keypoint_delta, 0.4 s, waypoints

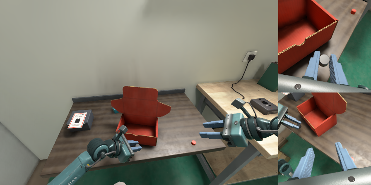R 257 386 285, -60 66 45, 59 -1 81, 45. L -9 542 307, 67 62 41, 51 1 -86, 21. Base. Head -8 36. Camera 616, 0 59 81, 100 0 0

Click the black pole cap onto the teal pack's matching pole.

R500500500 L354443506472500545489501506
